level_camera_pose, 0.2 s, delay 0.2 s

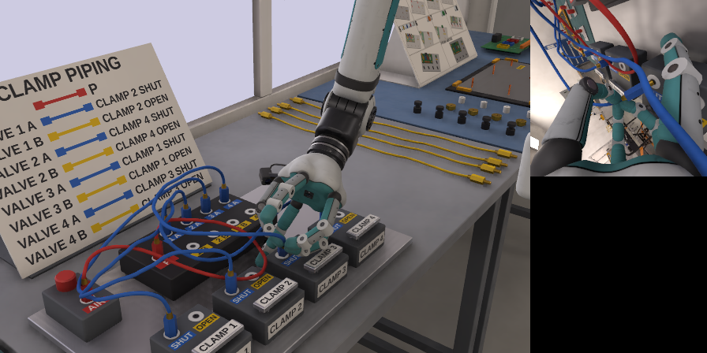R 21 467 708, -43 53 -74, 90 29 -31, 2, tips 0 -8 133, 89 -29 146, 5 8 132, -6 7 133, -89 -28 145. Base. Camera 558, 0 45 89, 100 1 0
R505617427457553426590529469002t500500500i500500500m500500500r500500500l500500500 B500500500

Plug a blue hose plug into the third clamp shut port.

R505618429457552426590529469000t500505496i499500500m498496497r504496496
